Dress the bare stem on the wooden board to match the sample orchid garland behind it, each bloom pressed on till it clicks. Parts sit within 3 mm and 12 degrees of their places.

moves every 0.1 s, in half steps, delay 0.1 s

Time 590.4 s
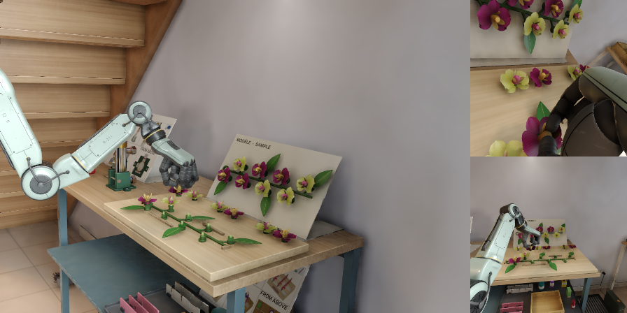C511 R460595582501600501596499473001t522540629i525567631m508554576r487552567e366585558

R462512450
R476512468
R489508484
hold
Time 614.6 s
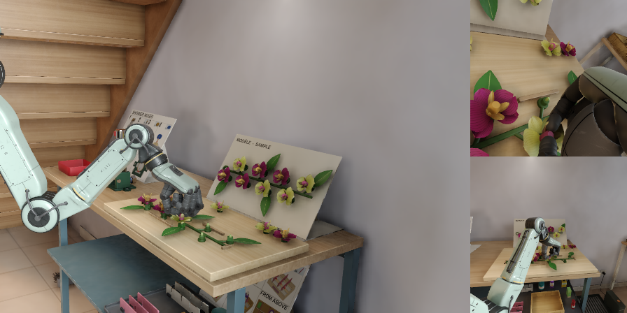C511 R468607552501600500597499475002t522540627i525567629m508553576r487551568e372605548

R500498500
R500498502
hold
R498500500
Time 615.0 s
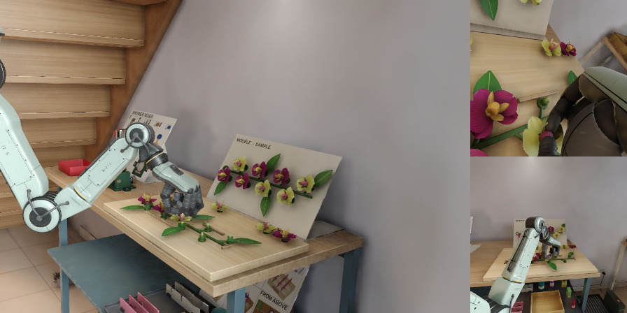C511 R468606552500600500597500475002t522540628i525567630m508554575r487552568e373605548

hold
R500500500
Rt500505498i500496499
Rt500502499i500499499
Rt500499500i500501500
hold
Rt500499500i500501500
Rt500498500i500502500
Rt500496500i500504500
Rt500495500i499508500m500499504r500499503
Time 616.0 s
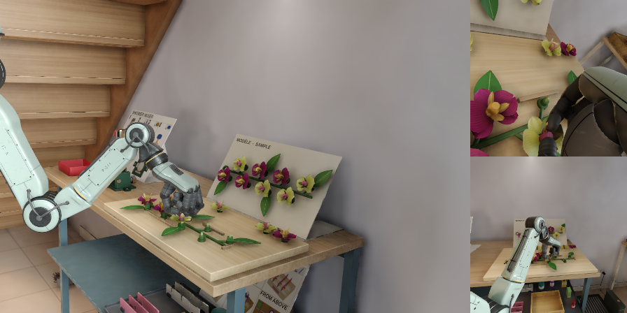C511 R468606552500600500597500475005t522538628i525569630m508554575r487552568e373605548

Rt500497500m500498508r500499506
Rt500500501m500498509r500499506
Rm500500508r500499506
R500494500m500500506r500498505
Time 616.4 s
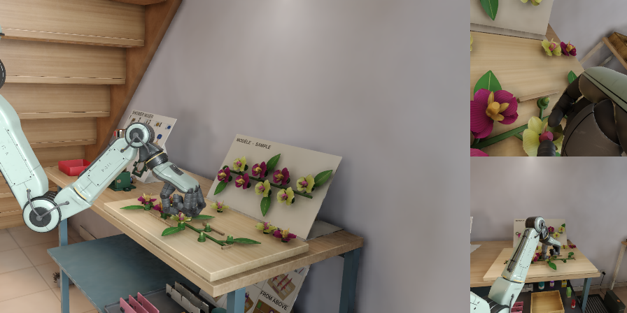C511 R468606552500600500597500475010t522535629i524576630m508552584r487550574e373605548

R500486500r500498505
R500474500
R502468500i499501500
R514472497
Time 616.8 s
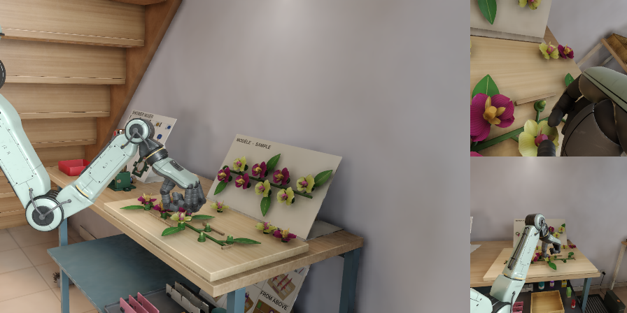C511 R468602552500600500597500475010t522535629i524576630m508552589r487548579e375604548

R529480493i500501500
R549488489
R566496486
R586500482
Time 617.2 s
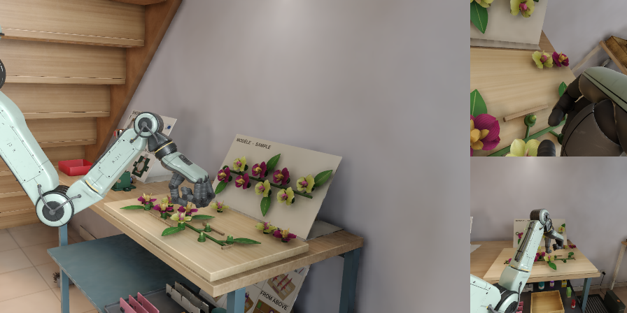C511 R476599550500600500597500475010t522535629i523577630m508552589r487548580e382600548

R600500477500502498500
R603500477
R603500477
R603498477
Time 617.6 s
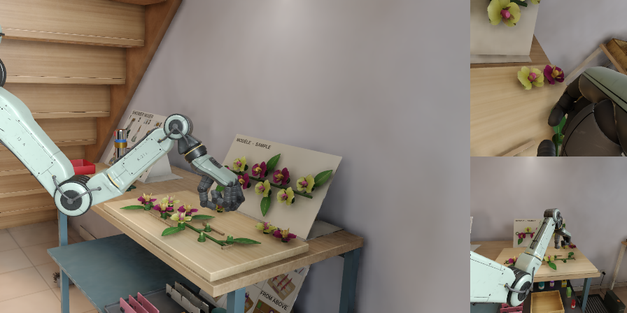C511 R498599545499600500597501474010t522535629i524578630m508552589r487548580e395592546

R603498477500502498500
R598500478
R590500479
R582500483
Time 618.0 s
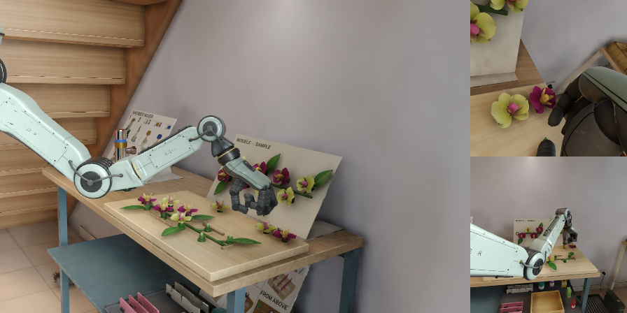C511 R519599540498600500596502474010t522535629i524578630m508552589r487548580e410578544

R576500484
R563500486
R547502489
R527502493499502496500
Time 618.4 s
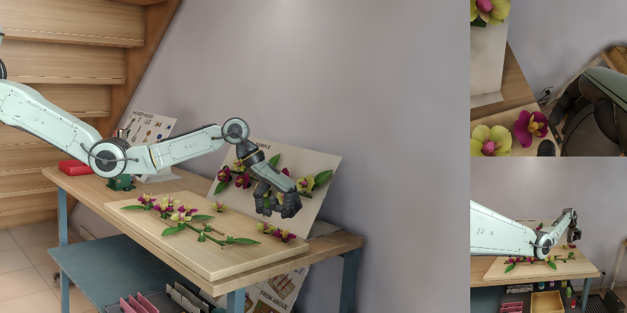C511 R534599537498600500596502474010t522535629i524578630m508552589r487548580e421563542

R510500498
hold
hold
R500502502
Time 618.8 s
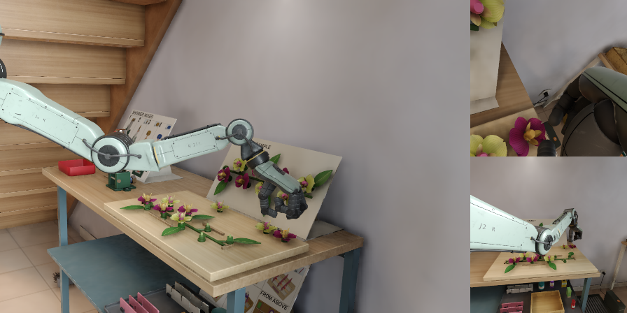C511 R537599536499600500596501473010t522535629i524578630m508552589r487548580e423559542

R509514502
R517526505
R520532507
R515532505
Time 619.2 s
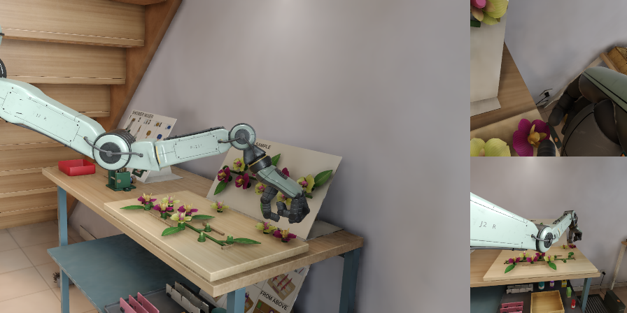C511 R539603537499600500596501473010t522535629i524578630m508552589r487548580e424557542

R506528501
R502522500
R500518500
R500512500
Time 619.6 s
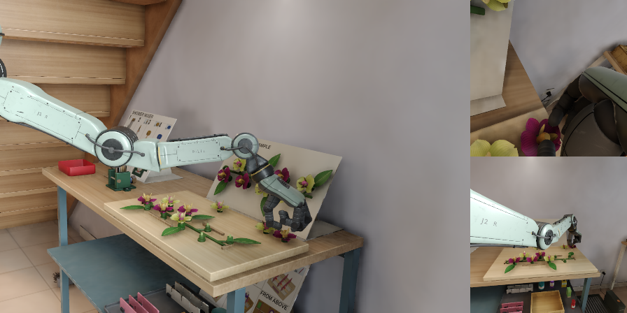C511 R541609538499600500596501473010t522535629i524578630m508552589r487548580e425555542

R500506500
hold
Rt500502499i500498500
Rt500505499i500495500
hold
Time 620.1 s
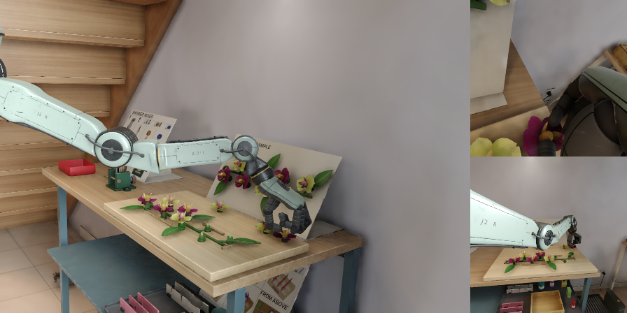C511 R541610538500600500596500473009t522536629i524576630m508552589r487548580e424556542

Ri500495500
Ri500495500
Ri500495500
Rt500502500i500495500
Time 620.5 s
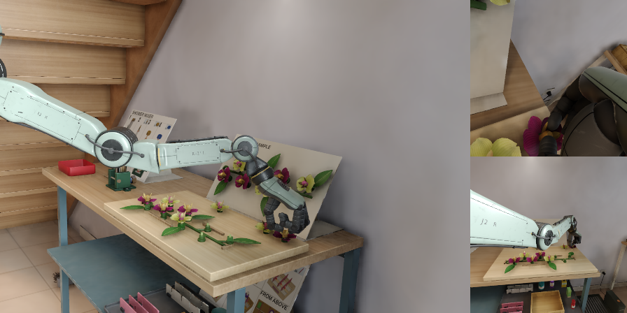C511 R541610538500600500596500473001t522541628i524570631m508552589r487548580e424556542

Rt500503500i500495500
Rt501500500i500499499
Rt501502499i501497498m500500499r500500499
Rt501505498i501496497m500500496r500500496
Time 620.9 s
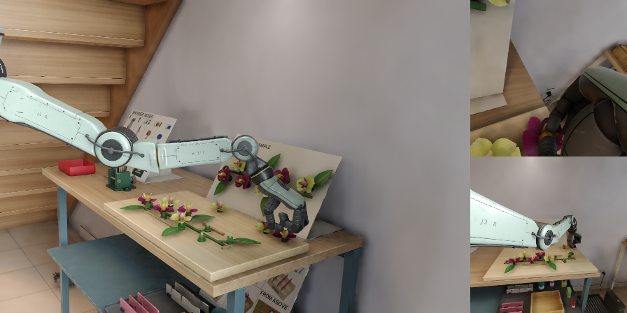C511 R541610538500600500596500473000t522540629i524567631m508552589r487548580e424555542

Rt501506497i501495497
Rt500507497i501494497m500500496r500500496
Rm500500496r500500497
Rm500500496r500500497
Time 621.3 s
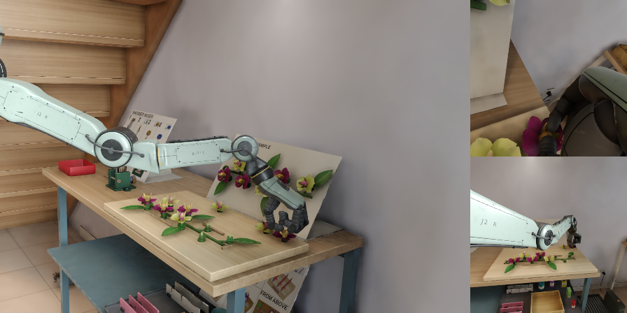C511 R541610538500600500596500473000t522541629i525567631m508552584r487548575e424556542

Rm500500496r500501497
hold
Rm500500496r500501497
R500494500
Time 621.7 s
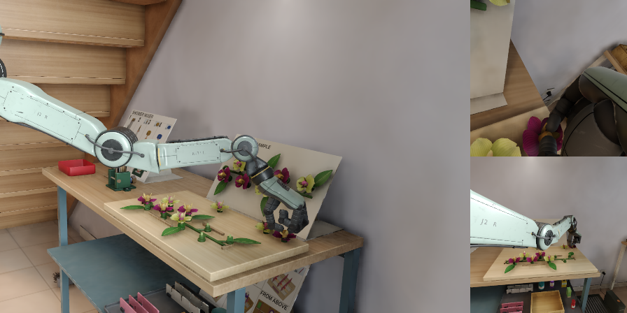C511 R541610538500600500596500473000t522541629i525567631m508552579r487549571e424556542

R500484500t501507497m500501498r500501497
R500470500
R496462501
R486454503m500501499r500502499
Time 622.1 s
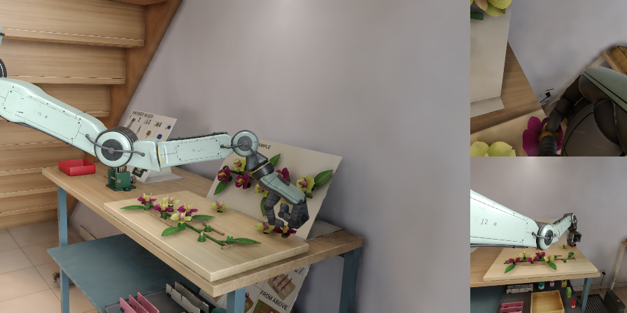C511 R541605538500600500596500473000t522541629i525567631m508553577r487550568e425555542

R475454507
R459460510
R443472513
R430486517
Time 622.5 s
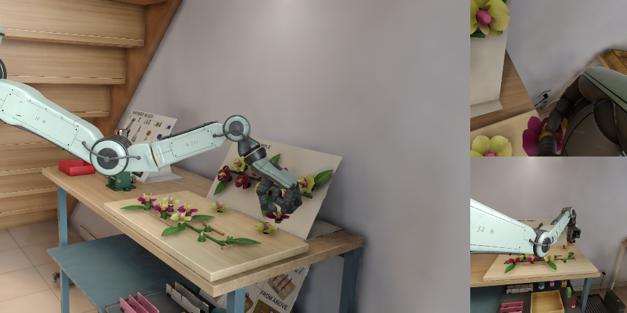C511 R534596539500600500596499473001t522541629i525567631m508554576r487552567e421561543

R422496519500500502500
R417500522
R409502523
R402502522
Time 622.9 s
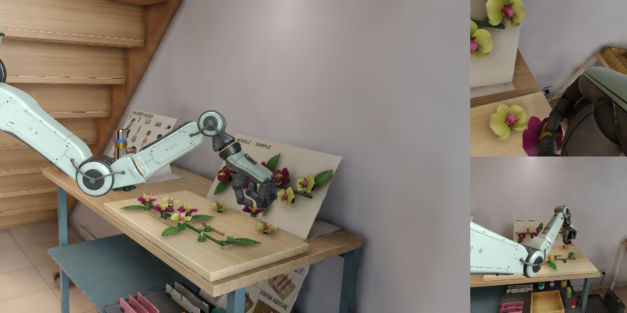C511 R516594544501600500596499473001t522541629i525567631m508554576r487552567e411576545

R402502522
R409504523
R419510521
R436512516
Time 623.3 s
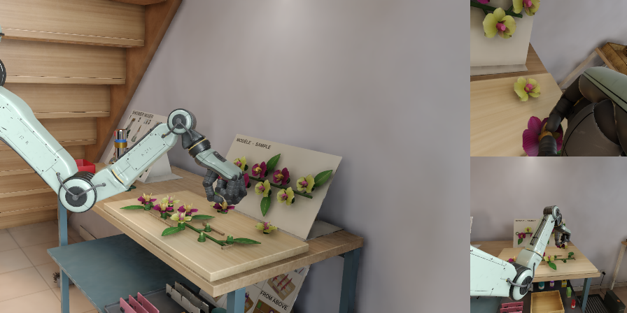C511 R496595548501600500596499473001t522541629i525567631m508554576r487552567e398589547

R455514510
R473512507
hold
hold
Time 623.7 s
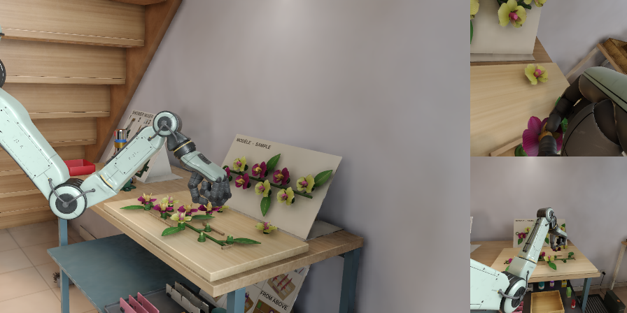C511 R487597550500600500596500473001t522541629i525567631m508554576r487552567e391595548

R500500500
hold
R500506500
R498518500500498500500
R496528503500496500500
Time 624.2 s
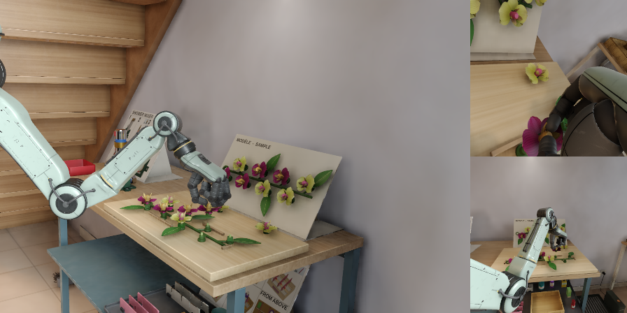C511 R487598550500600500596500473001t522541629i525567631m508554576r487552567e391595548

R498526500
R500520500
R500514500
R500512500
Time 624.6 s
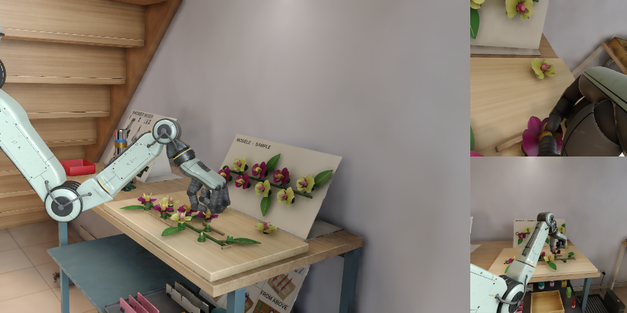C511 R487603551500600500597500474001t522541629i525567631m508554576r487552567e388597548

R500510500
R498512500
R498514500
R498516500
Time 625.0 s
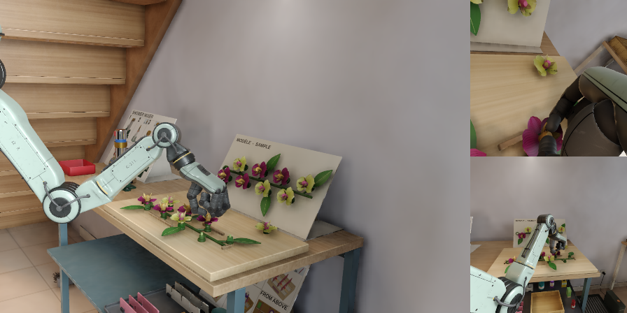C511 R487606551500600500597500474001t522541629i525568631m508554576r487552567e386598548

R498520500
R498522500
hold
R498514500
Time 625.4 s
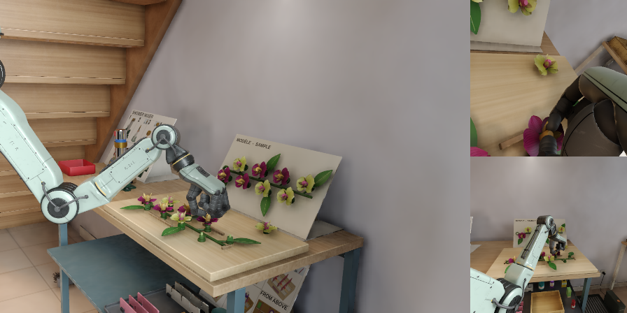C511 R487606551501600500597499474001t522541628i525568630m508554576r487552567e386598548

R500504500
R500498500
hold
hold
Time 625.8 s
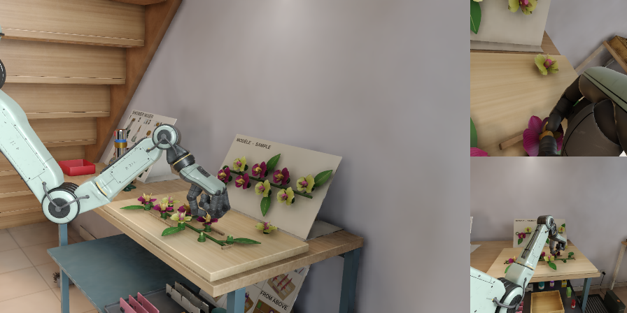C511 R487606551500600500597500474001t522541629i525567630m508554576r487552567e386598548

Rt501505498i501495498
Rt500502499i500498499
R500500500t500499500i500501500
hold
Rt500499500i500501500
Rt500498500i500501500
R500500500t500496500i499503500
Rt500494500i499508500m500499503r500499503
Rt500497500m500498508r500498506
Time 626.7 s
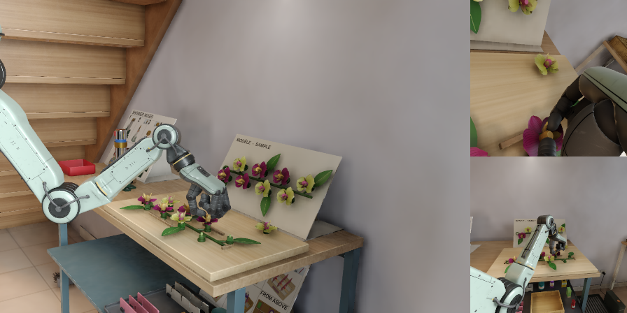C511 R487606551500600500597500474006t522537629i524571630m508554576r487552567e386598548

Rm500498509r500499506
R500498500t500501500m500500507r500499507
R500494500m499501506r500499506
R500486500r500498505
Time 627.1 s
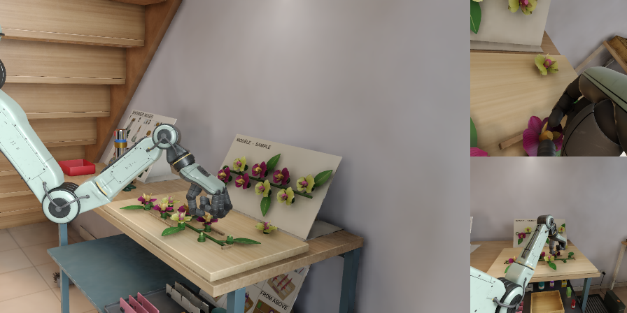C511 R487606551500600500597500474010t522536629i524577630m508552586r487550576e386598548

R500476500
R500470502t500499500i499501500m500500501
R500474512
R501480526
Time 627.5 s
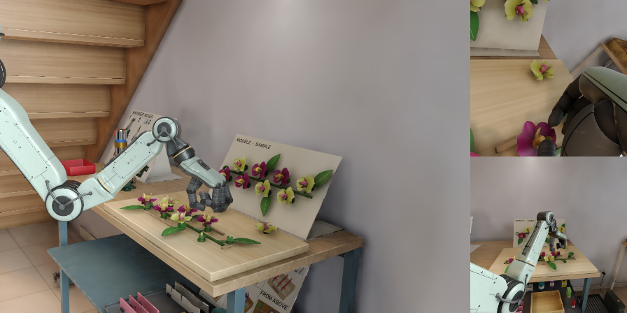C511 R487601551500600500597500474011t522535629i523577631m508553589r487548579e388596548

R503488546
R504496564
R505500580500502500500
R506500595
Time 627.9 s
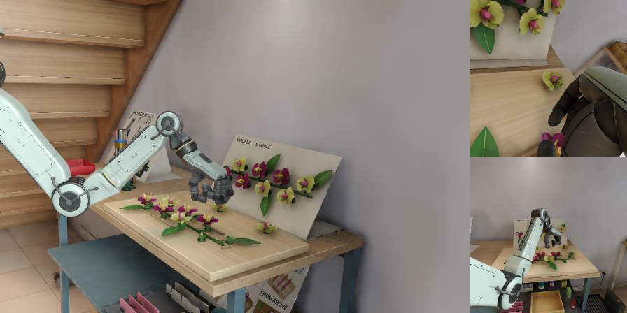C511 R488599562500600500597500474011t522535629i523578631m508553589r487548579e391595553

R505498601
R504500599
R506500588
R504502575
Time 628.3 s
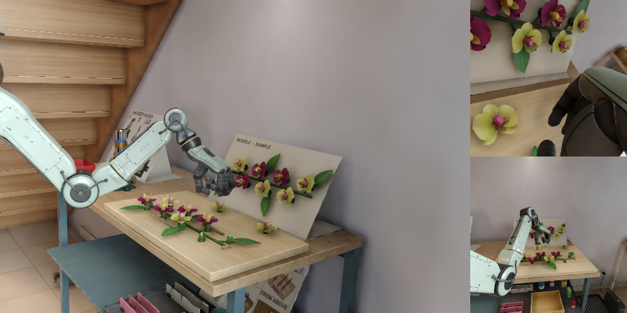C511 R489599584500600500596500473011t522535629i523578631m508553589r487548579e392591563

R504502554
R503502536
R501500518
hold
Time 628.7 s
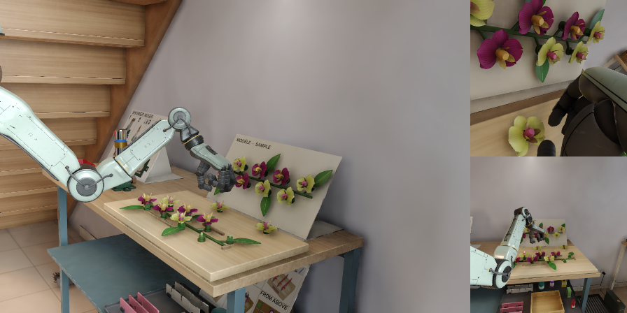C511 R490599595500600500596500473011t522535629i523578631m508553589r487548579e393589569

hold
R511514502500502500500
R519528505
R519532505
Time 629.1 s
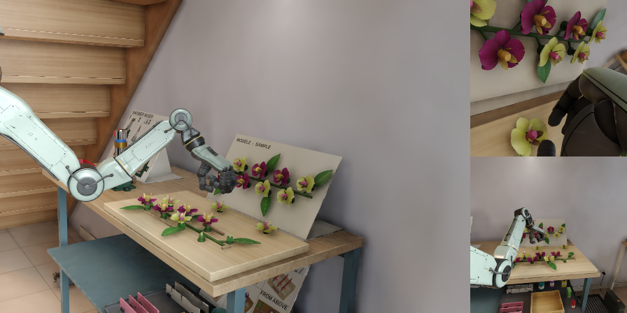C511 R491601595500600500596500473011t522535629i523578631m508553589r487548579e393589570

R515532503
R508528500
R502524500
R500516500
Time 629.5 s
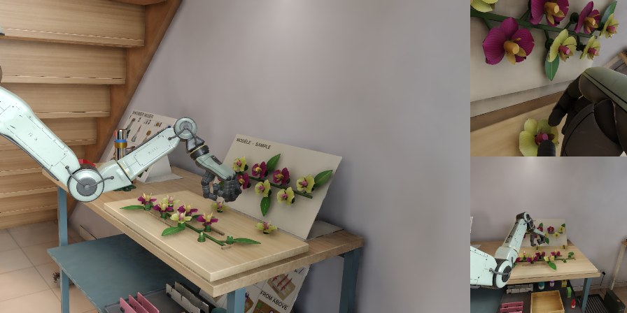C511 R494608596499600500596500473011t522535629i523578631m508553589r487548579e393589570

R500512500
hold
hold
Rt500502500i500498500
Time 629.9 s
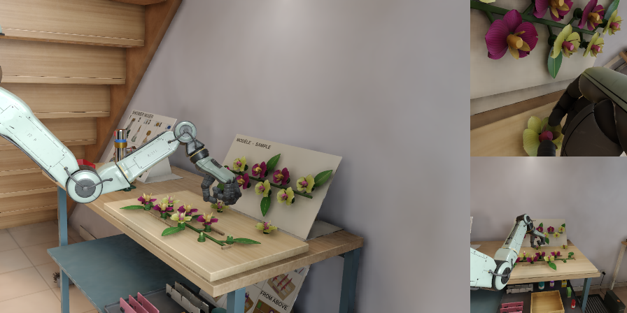C511 R494610596500600500596500473011t522535629i523578631m508553589r487548579e392590569

Rt501505500i501495500
Ri501495500
Rt500503500i501495500
Ri500495500
Ri500495500
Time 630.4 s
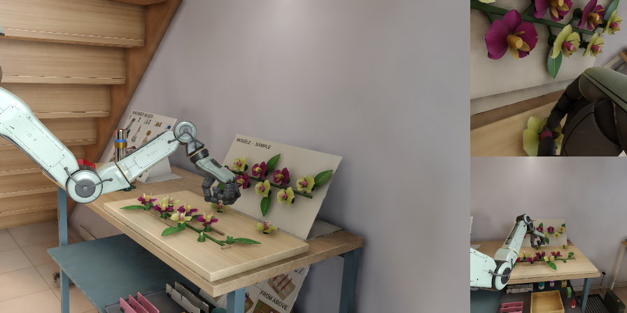C511 R494610596500600500596500473004t523539629i524573631m508553589r487548579e392590569

Rt500502500i501495500
Rt500504500i501495500
Rt500504500i501495500
Rt500501499i500498498
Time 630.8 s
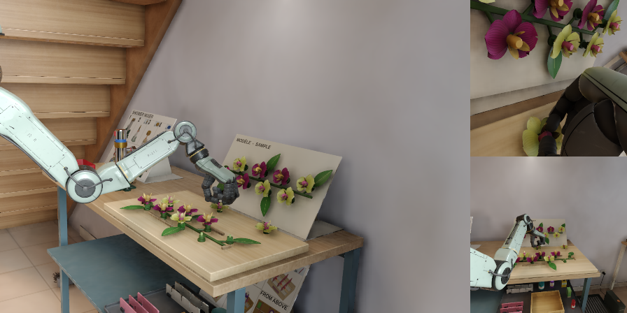C511 R494610596500600500596500473000t522541629i525567632m508553589r487548579e392590569

Rt500504497i500496496m500500497r500500497
Rt501506496i501494495m500500496r500500496
Ri501494497m500500496
Rt501507497m500500496r500500497
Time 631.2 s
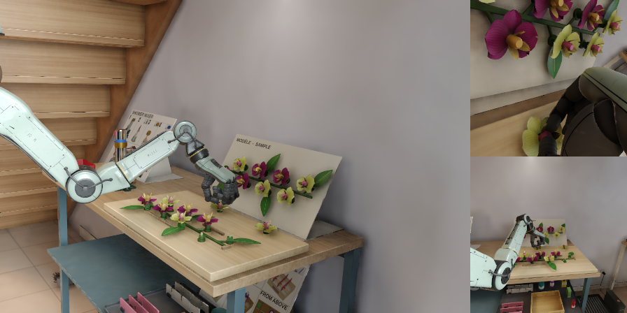C511 R494610596500600500596500473000t522540629i525567631m508553587r487548577e392590569

Rm500500496r500500497
Rm500500496r500500497
Rm500500496r500501497
Rm500500496r500501497
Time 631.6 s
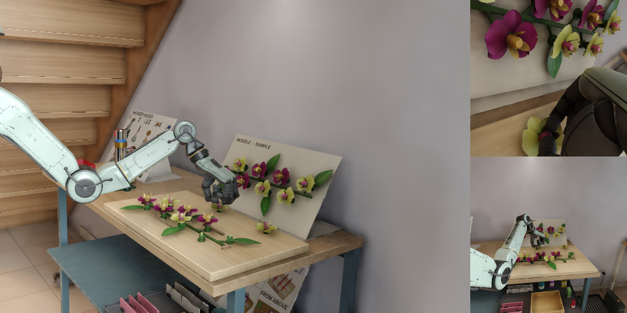C511 R494610596500600500596500473000t522540629i525567631m508553582r487548573e392590569

R500494500
R500484500m500501497r500501497
R500470500
R500462498
